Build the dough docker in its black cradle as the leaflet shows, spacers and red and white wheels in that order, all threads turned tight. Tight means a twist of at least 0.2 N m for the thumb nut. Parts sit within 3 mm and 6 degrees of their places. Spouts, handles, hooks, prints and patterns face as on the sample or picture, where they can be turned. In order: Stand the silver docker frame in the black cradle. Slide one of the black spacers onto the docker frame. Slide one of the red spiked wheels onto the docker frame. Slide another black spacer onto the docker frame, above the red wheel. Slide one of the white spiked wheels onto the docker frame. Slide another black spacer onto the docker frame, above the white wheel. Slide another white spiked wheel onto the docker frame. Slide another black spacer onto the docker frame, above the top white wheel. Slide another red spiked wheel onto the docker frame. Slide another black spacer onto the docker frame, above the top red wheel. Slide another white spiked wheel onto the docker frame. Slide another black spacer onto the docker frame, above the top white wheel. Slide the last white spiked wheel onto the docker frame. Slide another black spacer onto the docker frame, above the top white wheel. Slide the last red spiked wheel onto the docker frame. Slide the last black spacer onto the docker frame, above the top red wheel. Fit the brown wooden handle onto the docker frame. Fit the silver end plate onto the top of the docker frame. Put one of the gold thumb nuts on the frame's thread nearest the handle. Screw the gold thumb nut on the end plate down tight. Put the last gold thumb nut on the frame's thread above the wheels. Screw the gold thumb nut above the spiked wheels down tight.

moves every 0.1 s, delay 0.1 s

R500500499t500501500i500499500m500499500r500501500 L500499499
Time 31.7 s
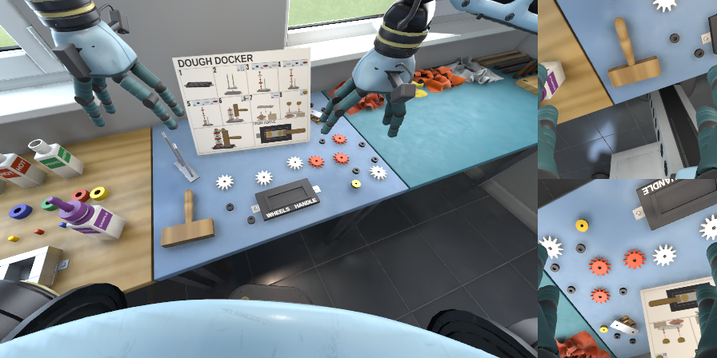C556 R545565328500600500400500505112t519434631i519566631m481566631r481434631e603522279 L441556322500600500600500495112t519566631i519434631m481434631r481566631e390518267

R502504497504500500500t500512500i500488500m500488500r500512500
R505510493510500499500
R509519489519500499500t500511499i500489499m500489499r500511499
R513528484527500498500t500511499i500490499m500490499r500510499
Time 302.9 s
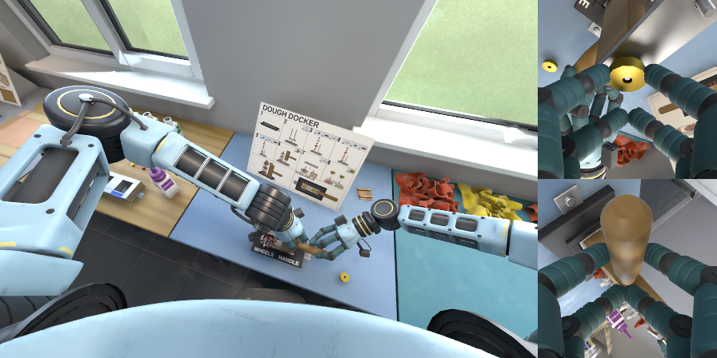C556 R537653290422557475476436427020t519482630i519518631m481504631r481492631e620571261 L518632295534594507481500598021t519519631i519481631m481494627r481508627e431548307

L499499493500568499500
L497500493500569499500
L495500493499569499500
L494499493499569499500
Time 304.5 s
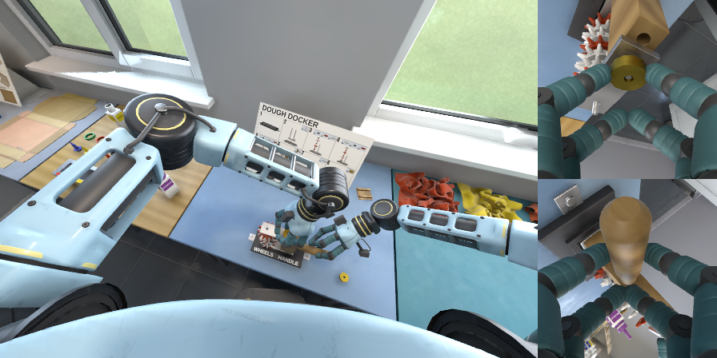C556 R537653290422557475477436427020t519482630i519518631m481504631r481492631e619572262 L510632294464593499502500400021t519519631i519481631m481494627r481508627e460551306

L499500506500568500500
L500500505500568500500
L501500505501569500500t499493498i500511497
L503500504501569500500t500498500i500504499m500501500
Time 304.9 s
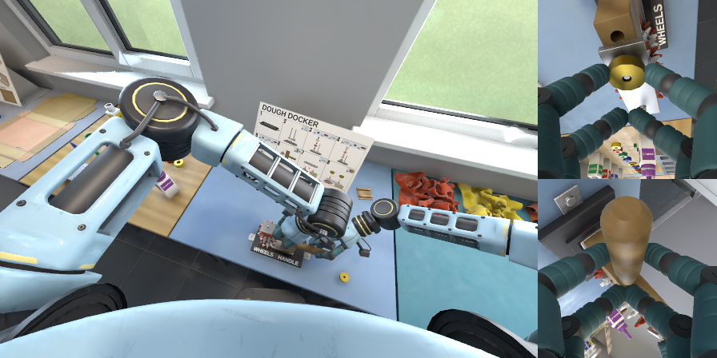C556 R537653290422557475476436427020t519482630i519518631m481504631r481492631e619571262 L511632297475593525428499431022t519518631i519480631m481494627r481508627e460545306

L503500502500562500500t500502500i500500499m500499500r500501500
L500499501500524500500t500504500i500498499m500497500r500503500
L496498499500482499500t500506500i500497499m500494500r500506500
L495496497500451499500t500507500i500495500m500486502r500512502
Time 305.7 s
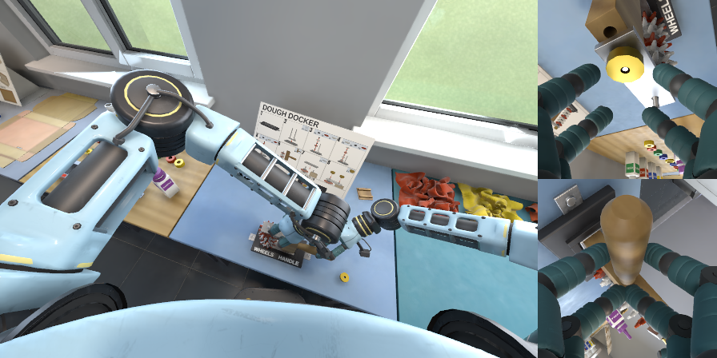C556 R537653290422557475476436427020t519482630i519518631m481504631r481492631e619571262 L511630296471593521440500420037t519526631i519473631m481478630r481523630e460547306

L497499493500437500500m500497501
L498500493500437497500
L498501492501436495500
L499502492503436493500
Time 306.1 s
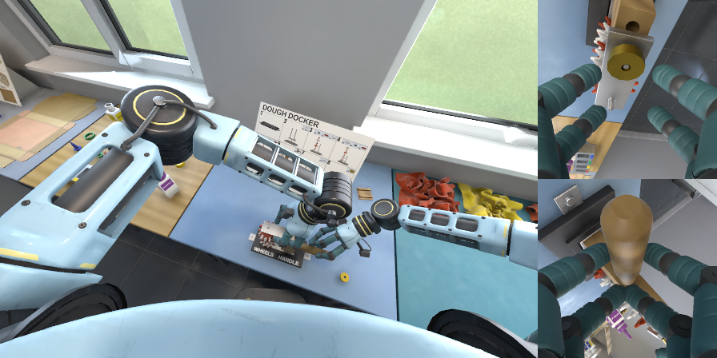C556 R537653290422557475476436427020t519482630i519518631m481504631r481492631e619571261 L510630294466594495513500401036t518526631i519474631m481475631r481525631e456552307

L500504492504436493500
L502505492506437493500
L504505493506440494500e477498503
L503504495504458496500e486498501
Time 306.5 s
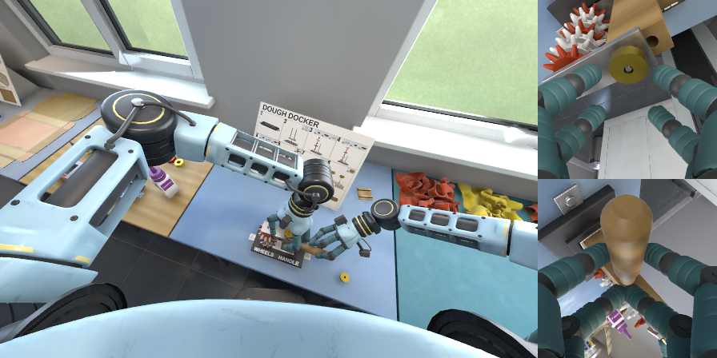C556 R537653290422557475476436427020t519482630i519518631m481504631r481492631e620571261 L511632291485597481579501438036t518526631i519474631m481474631r481525631e447553308

hold
L499500499501493500500
hold
L499499499500500500500
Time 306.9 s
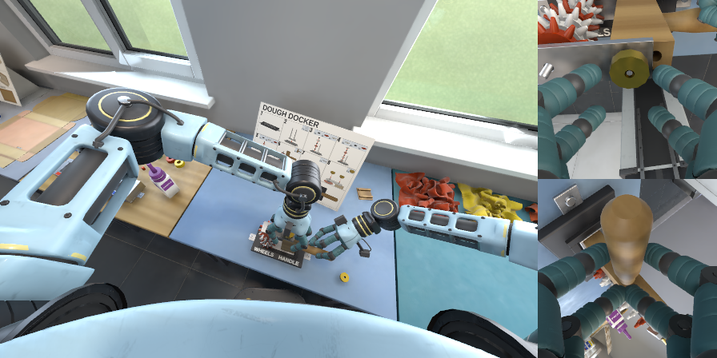C556 R537653290422557475476436427020t519482630i519518631m481504631r481492631e620571261 L512633290492598480593500463036t518526631i519474631m481474631r481525631e445553308

Rt499509497i501484494m500485492r500514493
Rt499511496i501480492m500482490r500517491
Rt500512496i501480491r500518490 L499500499
Rt500512496i501480491
Ri501480492
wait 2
L502500499500487500500t500498500i500503500m500504500r500498500
L504500499501475500500t500495499i500508499m500509498r500492499
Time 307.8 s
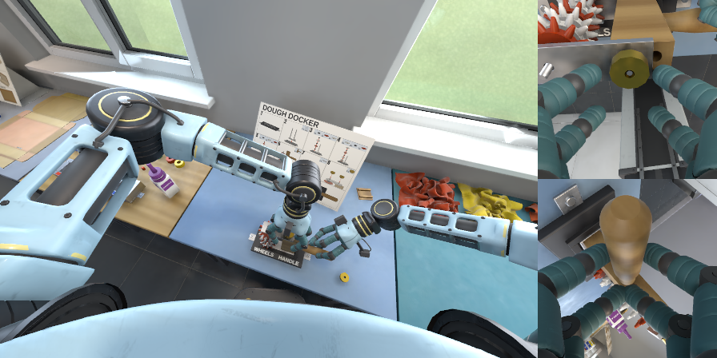C556 R537653290422557475476436427019t519482630i519517631m481503631r481493630e620571261 L512633290492598480593500463036t518526631i519474631m481474631r481525631e445553308

L503499499501477500500t500495500i500505500m500505500r500496500
L501499499500487500500t500496500i500504500m500505500r500496500
Lt500496501i500504501m500503501r500496501
Lt500499500i500501500m500501500r500499500
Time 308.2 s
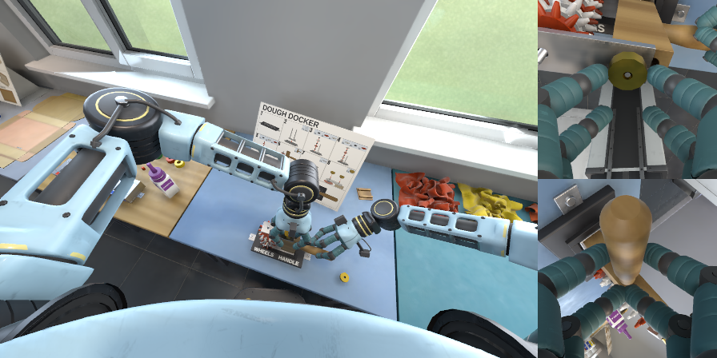C556 R537653290422557475476436427019t519482630i519517631m481503631r481493630e620571261 L514633290497598479599500486025t518521631i519479631m481481631r481520631e444553308

Lt500497498i500506498m500505498r500495498
Lt500494497i500511496m500510496r500491496
Lt500492497i500513495m500511495r500489496
L499500499500503499500i500512496m500508497r500492498
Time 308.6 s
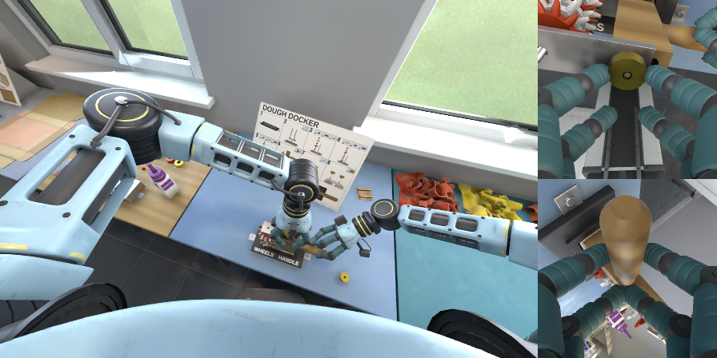C556 R537653290422557475476436427019t519482630i519517631m481503631r481493630e620571261 L514633290497598479599500486022t518519630i519481631m481488629r481513629e444553308

L497499499501519499500t500492498i500513496m500505499
L494499500501537500500m500502500
L493499502500549500500
L493499503500554500500
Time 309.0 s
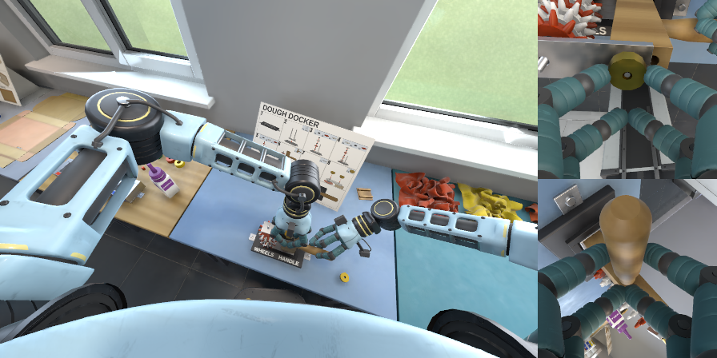C556 R537653290422557475476436427019t519482630i519517631m481503631r481493630e620571261 L513633290492598481592500460021t518519630i519481631m481493627r481508627e446553308

L494499504500555500500
L495499504500552500500
L497499503500537500500
L498500501
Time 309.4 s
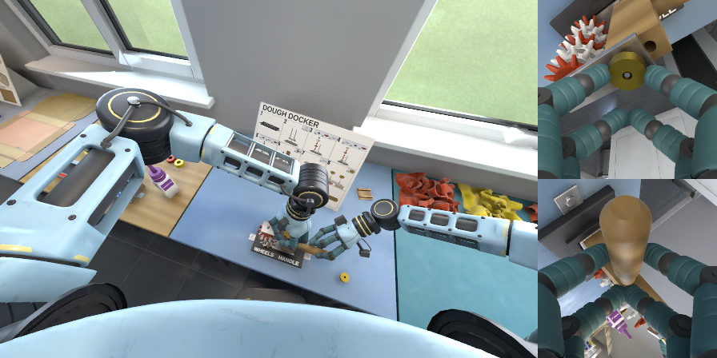C556 R537653290422557475476436427019t519482630i519517631m481503631r481493630e620571261 L511633292482598489550500413021t518519630i519481631m481493627r481508628e450552308

hold
hold
hold
Lt500489496i500518493m500505497r500494497
Lt500479491i500532483m500519488r500481488
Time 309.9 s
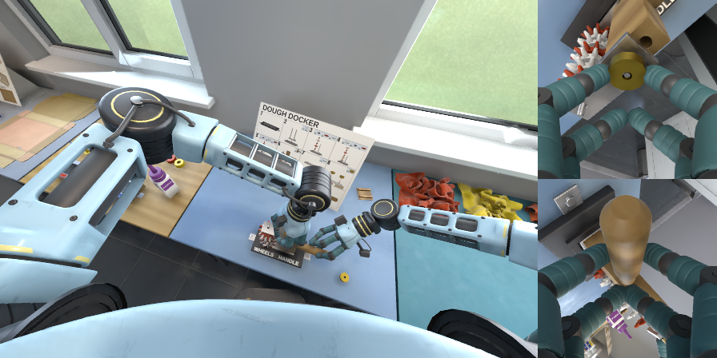C556 R537653290422557475476436427019t519482630i519517631m481503631r481493630e620571261 L511633292481598491541500409021t518519630i519481631m481494627r481508627e450552308

Lt500470483i500544469m500531476r500469476
L499499499t500470483i500545468m500530476r500470476
L499499499500502500500t500469483i500546467m500530476r500469476
L499499500500512500500
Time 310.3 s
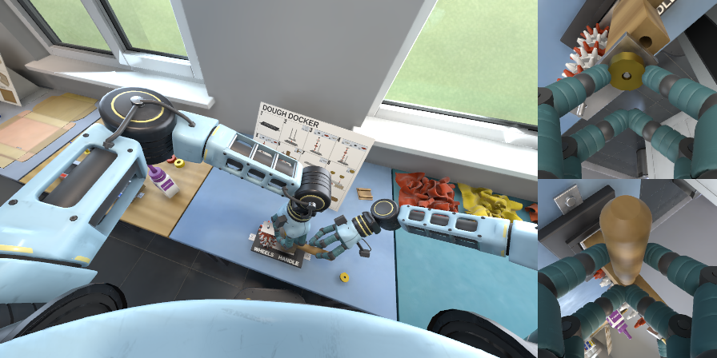C556 R537653290422557475476436427019t519482630i519517631m481503631r481493630e620571261 L511633292481598491540500408019t518517630i519482630m481496626r481506626e450552308

L498499502500523500500
L498499503500530499500
L499499503500533499500
L499499503500534499500
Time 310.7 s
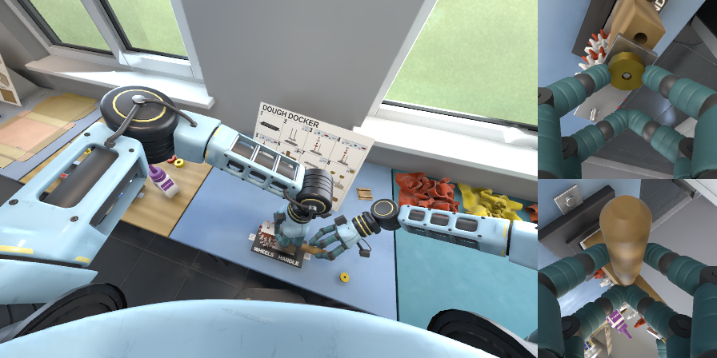C556 R537653290422557475476436427019t519482630i519517631m481503631r481493630e620571261 L510633294479598498510500401019t518517630i519482630m481496626r481506626e451551308

L499499503500534500500
L500499503500534500500
L501499503500533500500
L501499503500533500500
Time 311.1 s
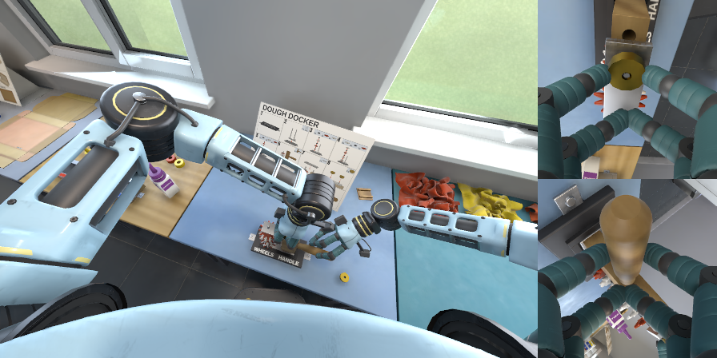C556 R537653290422557475476436427019t519482630i519517631m481503631r481493630e620571261 L510633295480598506469500405019t518517630i519482630m481496626r481506626e452550307

L501499503500532500500
L501499502500523500500
hold
hold
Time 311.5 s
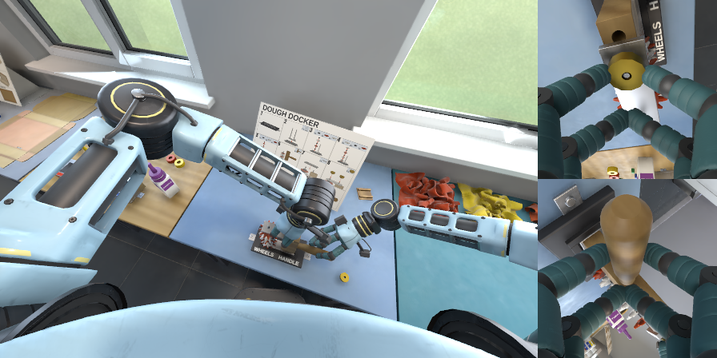C556 R537653290422557475476436427019t519482630i519518631m481503631r481493630e620571262 L511633297483598512443500418019t519517630i519482631m481496626r481506626e453549307

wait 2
Lt500484494i500527487m500517490r500483490
Lt499500500i500499500m500499500r500499500
L499499498t500502500i500498500m500498500r500502500
Lt500504500i500496500m500496500r500504500
L499499499t500507500i500494500m500489502r500511502
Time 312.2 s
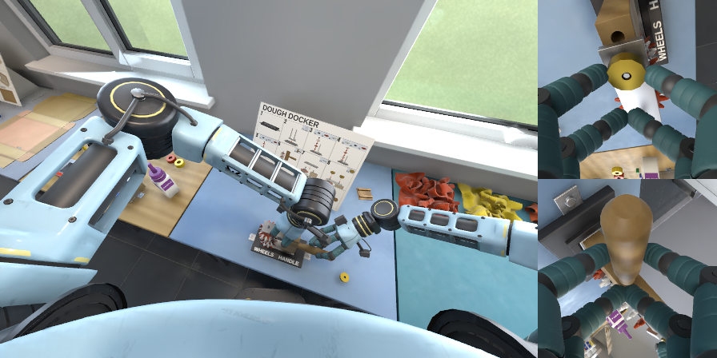C556 R537653290422557475476436427019t519482630i519518631m481503631r481493630e620571262 L511633297483598512443500418026t519520630i519478631m481493626r481508627e452549307

Lt500507501i500494500m500486504r500513503
Lt500503501i500497500m500486504r500513503
Lm500490502r500509502
Lm500493501r500506501
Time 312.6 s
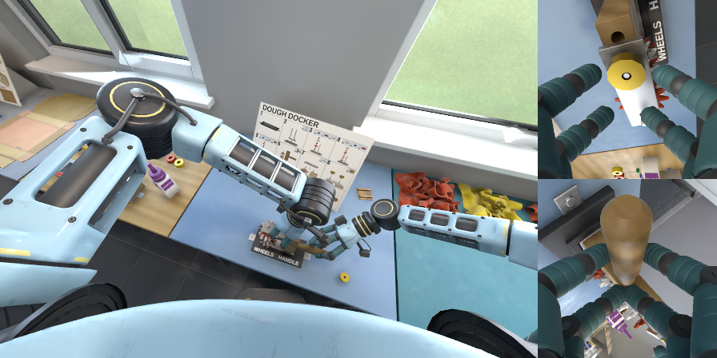C556 R537653290422557475476436427019t519482630i519518631m481503631r481493630e620571262 L511633297483598512443500418036t519526631i519474631m481479630r481522630e452548307

Lm500496501r500504501
hold
hold
L498499498500490500500m500499500
L497497496500479500500
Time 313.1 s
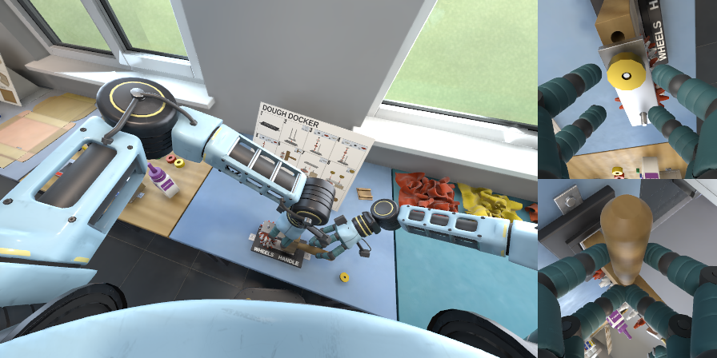C556 R537653290422557475476436427019t519482630i519518631m481503631r481493630e620571262 L511633297483598512443500418035t519525631i519474631m481475631r481525631e452549307

L497497495500471500500
L497497495500469500500
Ri499480492 L498500495500469500500e500501500
Ri499480492 L498502495500471500500
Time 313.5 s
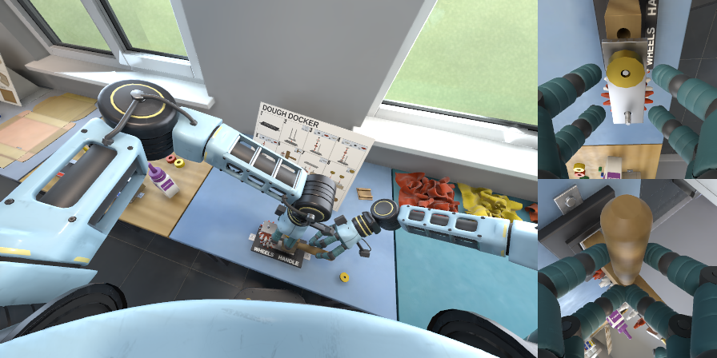C556 R537653290422557475476436427019t519482630i519518631m481503631r481493630e620571262 L510632295480598505473500404035t519525631i519474631m481474631r481525631e452550307

Ri499480492 L499502497500479500500
Ri499480492 L499501498
Ri499480492
Ri499480492
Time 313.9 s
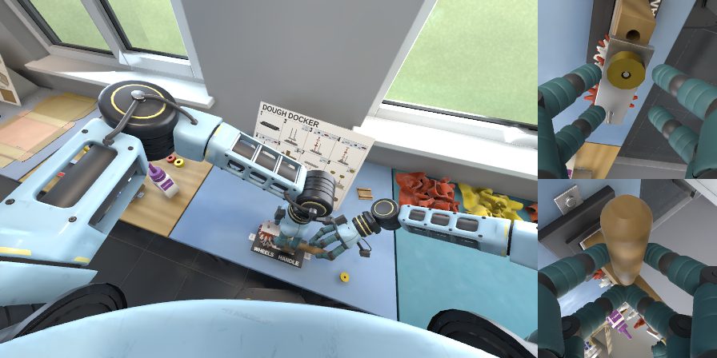C556 R537653290422557475476436427019t519482630i519518631m481503631r481493630e620571261 L510632294479598500496499400035t519525631i519474631m481474631r481525631e452550307

Ri499480492
Ri499480492
Ri499480492 L499500499501499499500t500494499i500509498m500509498r500491498
Ri498480492 L499500499501498499500t500495500i500505500m500504500r500496500
Ri498480492 Lt500495500i500504500m500504500r500496500
Ri498480492 L499500498500499500500t500496501i500498501m500503501r500497501
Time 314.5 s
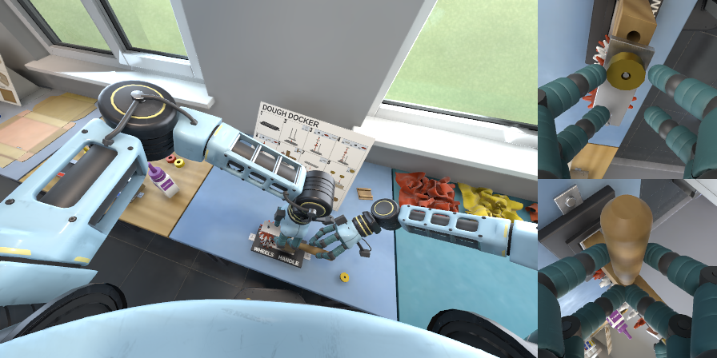C556 R537653290422557475476436427019t519482630i519518631m481503631r481493630e620571261 L510632294480598501498500400027t519521631i519478631m481479630r481521630e452550307

Ri498480492 Lt500501500
Ri498480492 Lt500501500m500504500r500496500
Ri498480492 Lm500505500r500495500
Ri498480492 Lm500505500r500495500
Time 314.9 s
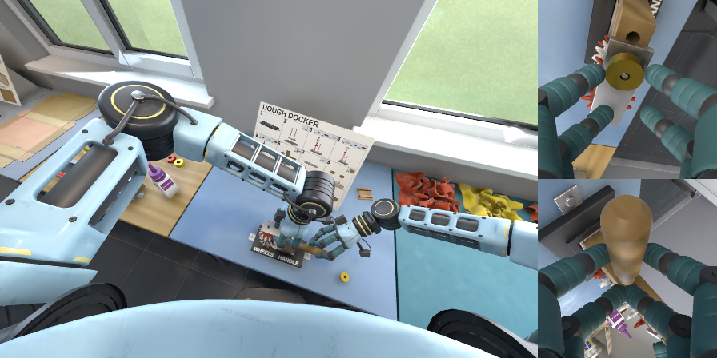C556 R537653290422557475476436427019t519482630i519517631m481503631r481493630e620571261 L510632294480598500498500400028t519521631i519476631m481482631r481517631e452550307

Ri498480492 Lm500504500r500496500
Ri498480492 Lm500505500r500495500
Ri498480492 Lm500505500r500495500
Ri498480492 Lr500495500
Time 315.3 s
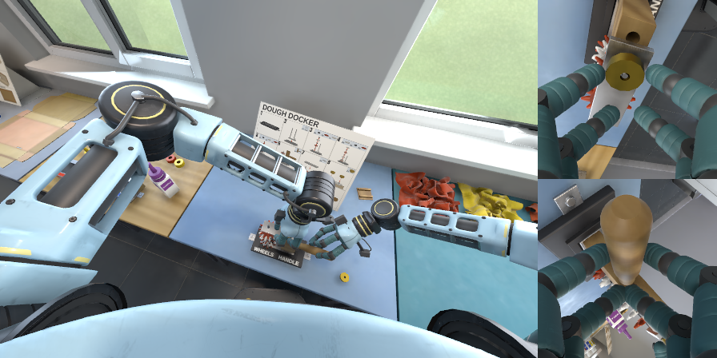C556 R537653290422557475476436427019t519482630i519517631m481503631r481493630e620571261 L510632294480598500498500400028t519521631i519476631m481488631r481512631e452550307

Ri498480492 Lm500505500r500495500
Ri498480492 Lm500505500r500495500
Ri498480492 Lm500505500r500496500
Ri498480492 Lt500492498i500512497m500509496r500490496
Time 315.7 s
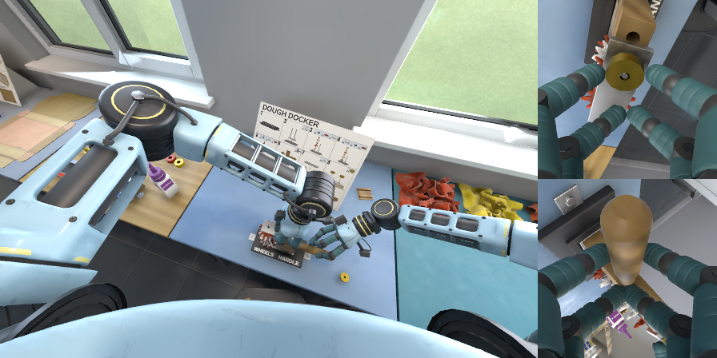C556 R537653290422557475476436427019t519482630i519517631m481503631r481493630e620571261 L510632294480598500498500400028t519521631i519476631m481493631r481507631e452550307

Ri498480492 Lt500479492i500531487m500527483r500473483
Ri498480492 Lt500499500i500502500m500503499r500497499
Ri498480492 Lt500488495i500521492m500520489r500480489
Ri498480492 Lt500476488i500537479m500535474r500465473
Ri498480492 Lt500469482i500546468m500542461r500458461
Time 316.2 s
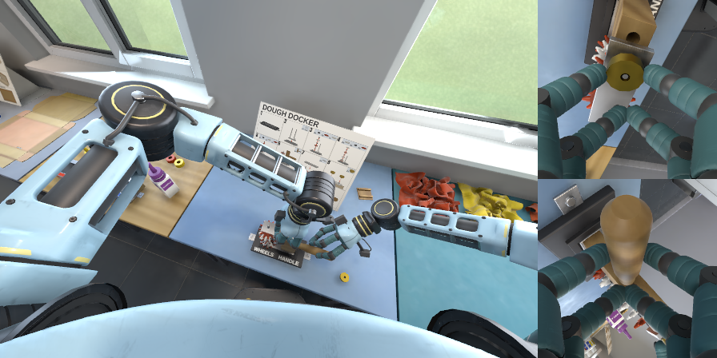C556 R537653290422557475476436427019t519482630i519517631m481503631r481493630e620571261 L510632294480598500499500400022t519517630i519479631m481495631r481505631e452550307

Ri498480492 L498499500500501500500
Ri498480492 L498499501500509500500m500542461
Ri498480492 L498499502500517500500
Ri498480492 L498499502500524500500
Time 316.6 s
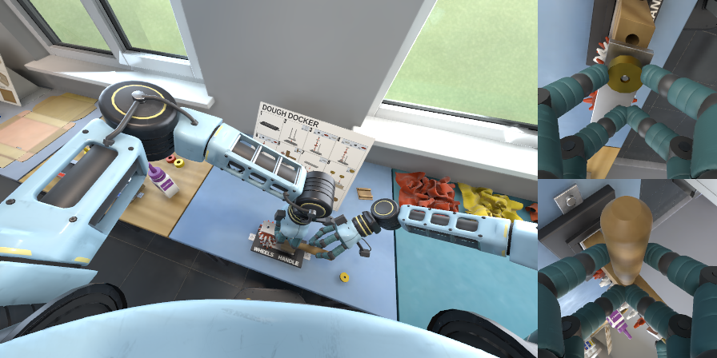C556 R537653290422557475476436427019t519482630i519518631m481503631r481493630e619571261 L510633294480598502490500401020t519516629i519480630m481495630r481504631e452549307

Ri498480492 L498499503500525500500
Ri498480492 L498499502500518500500
Ri498480491
Ri498480491
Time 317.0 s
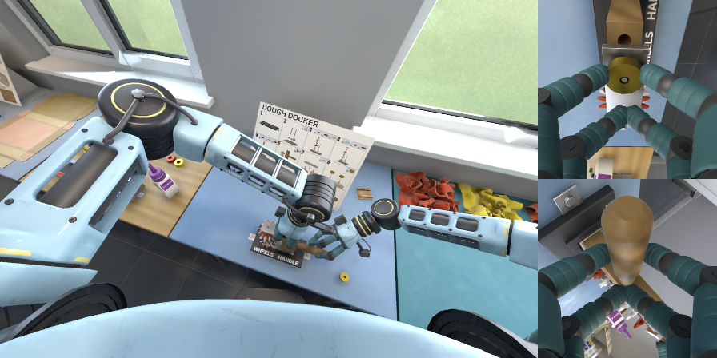C556 R537653290422557475476436427019t519482630i519518631m481503631r481493630e619571262 L511633295481598506468500405019t520515629i519480630m481495630r481504631e452549308

Ri497480491
Ri497480491
Ri497480491 Lt499478489i501536479m500534473r500466473
Ri497480491 Lt500492497i500514495m500513493r500487493
Ri497480492 Lt500501500i500499500m500499500r500501500
Ri497480492 Lt500503500i500497500m500497500r500503500
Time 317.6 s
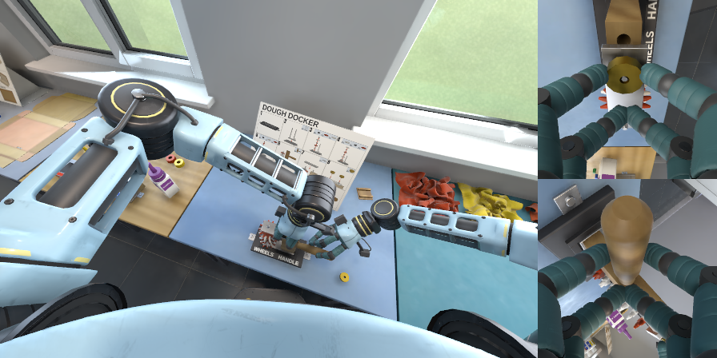C556 R537653290422557475476436427019t519482630i519518631m481503631r481493630e619571262 L511632295481598506468500405022t520517629i519479631m481494631r481506631e452549307

Ri497480492 Lt500504500i500496500m500495500r500505500
Ri497480492 Lt499510501i500491500m500483500r500517500
Ri497480492 Lt499512501r500517500
Ri497480492 Lt499505501i500498500
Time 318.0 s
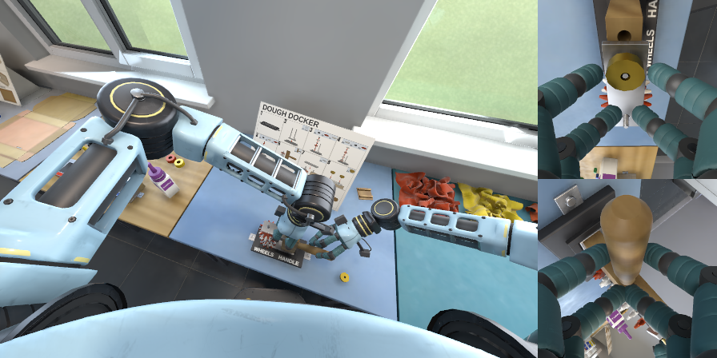C556 R537653290422557475476436427019t519482630i519518631m481503631r481493630e620571261 L511632295481598506467500406039t520527630i519471631m481481631r481519631e452549307

Ri497480492 Lt499498501i500504501m500494500
Ri497480492
Ri497480492 Li500503500
Ri497480492
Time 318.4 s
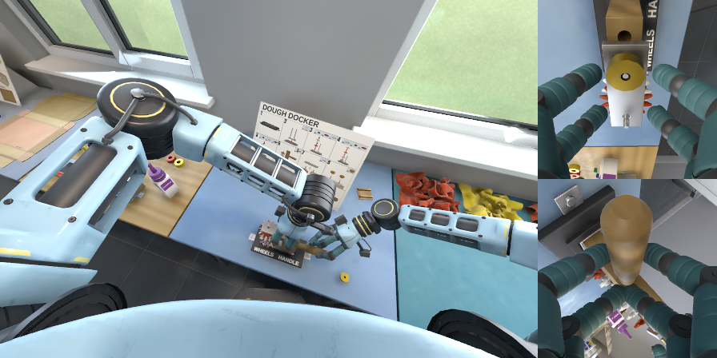C556 R537653290422557475476436427019t519482630i519518631m481503631r481493630e620571261 L511632295481598506467500406033t519525631i519475631m481476631r481525631e452549307

Ri497480492
Ri497480492
Ri497480492 L499500499501499500500t500499500i500501500m500501500r500499500
Ri497480492 L498500499501494500500t500495498i500507498m500507498r500493498
Ri497480492 L498500499500490500500t500495500i500504500m500505500r500495500
Ri497480492 L498499499500491500500t500496500i500504500m500505500r500496500
Ri497480492 Lt500497501i500498501m500503501r500497501
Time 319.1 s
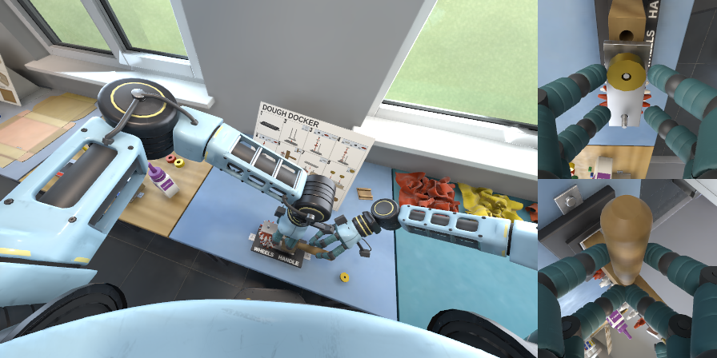C556 R537653290422557475476436427019t519482630i519518631m481503631r481493630e620571261 L510632295480598505474500403026t519521631i519478631m481480631r481520630e452549307

Ri497480492 Lt500501500m500504500r500496500
Ri497480492 Lm500505500r500496500
Ri497480492 L499500499m500505500r500495500
Ri497480492 Lm500505500r500496500
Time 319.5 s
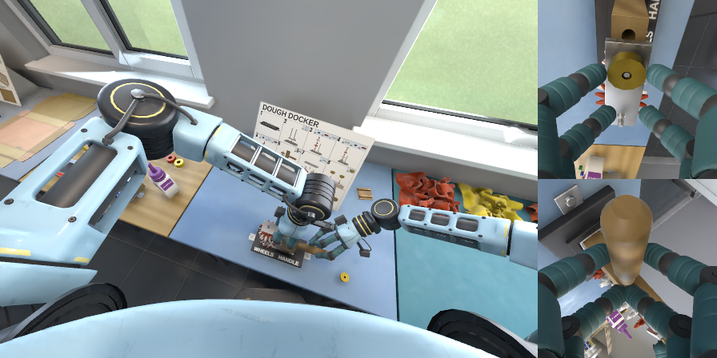C556 R537653290422557475476436427019t519482630i519518631m481503631r481493630e620571261 L510632295480598505477500403028t519521631i519477631m481485631r481516631e452549307

Ri496480492 Lm500505500r500496500
Ri496480492 Lm500505500r500495500
Ri496480492 Lm500505500
Ri496480492 Lm500505500r500495500
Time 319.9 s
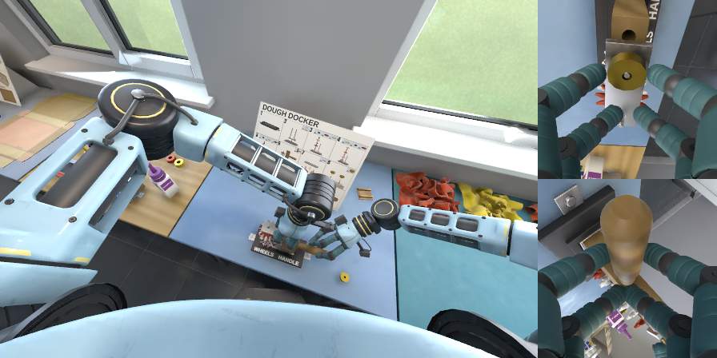C556 R537653290422557475476436427019t519482630i519518631m481503631r481493630e620571261 L510632295480598505477500403028t519522631i519477631m481490631r481511631e452549307

Ri496480492 Lm500505500r500495500
Ri496480492 Lr500495500
Ri496480492 Lt500495499i500509498m500508497r500492497
Ri496480492 Lt500481493i500529488m500526484r500475484
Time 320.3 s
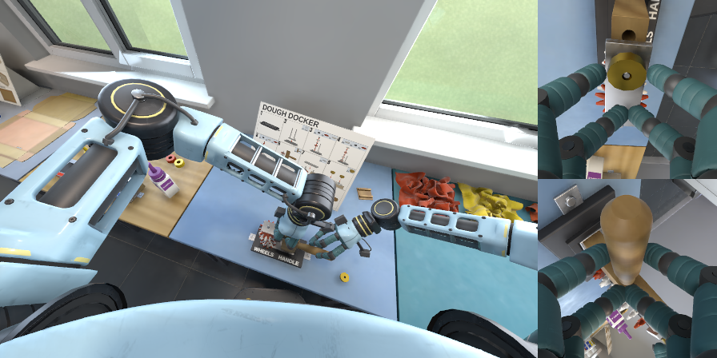C556 R537653290422557475476436427019t519482630i519518631m481503631r481493630e620571261 L510632295480598505477500403028t519521631i519477631m481494632r481507631e452549307

Ri496480492 Lt500501500i500502500m500502500r500497500
Ri496480492 Lt500489496i500518493m500519489r500481490
Ri496480492 Lt500477489i500535481m500534474r500466475
Ri496480492 Lt500468482i500545468m500543459r500457460
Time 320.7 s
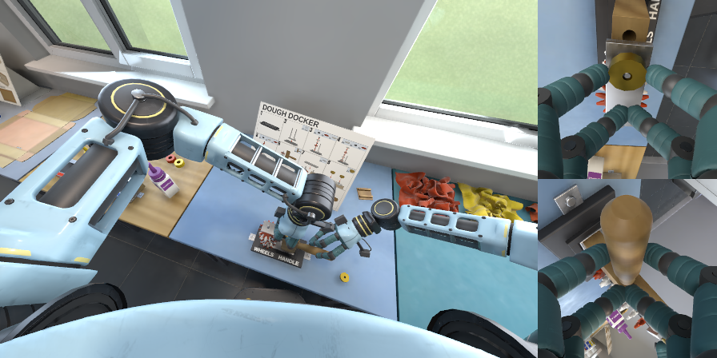C556 R537653290422557475476436427019t519482630i519518631m481503631r481493630e620571261 L510632295480598505477500403022t519519630i519481631m481496631r481506631e452549307

Ri496480492 L499499500500505500500i500544469m500542460r500458461
Ri496480492 L499499500500510500500
Ri496480492 L499499501500514500500t500471484
Ri496480492 L499499501500514500500
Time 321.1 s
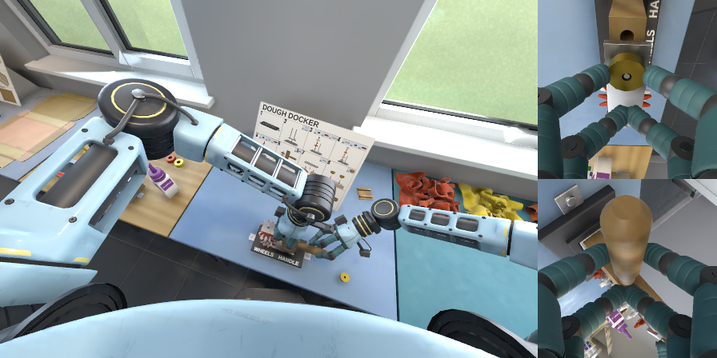C556 R537653290422557475476436427019t519482630i519517631m481503631r481493630e620571261 L510633296480598507467500406020t519517629i519481630m481496631r481505631e453549307

Ri496480492 L499499500500510500500
Ri496480492
Ri496480492 L499499499
Ri496480492
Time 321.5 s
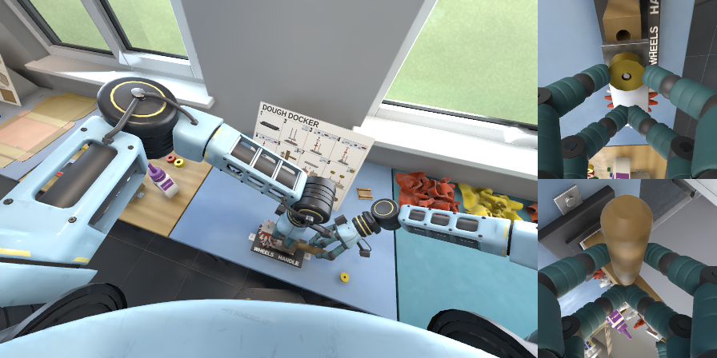C556 R537653290422557475476436427020t519482631i519518631m481504631r481492631e620571261 L510633296481598509459500409020t519518629i519481630m481496631r481506631e453548307

Ri496480492
Rt500509497i497485494m500486492r500514493 Lt500478490i500536479m500535473r500466474
Rt500503499i499495498m500495498r500505498 Lt500492497i500514495m500513493r500487493
Rt500499500i500501500m500501500r500499500 Lt500501500i500499500m500499500r500501500
Rt500497500i500503500m500503500r500497500 Lt500503500i500497500m500497500r500503500
Rt500495500i500505500m500505500r500495500 Lt500504500i500495500m500495500r500505500
Rt500486500i500514500m500523500r500482500 Lt499511501i500490500m500481500r500518500
Rt500490500i500510500r500482500 Lt499511501i500493500
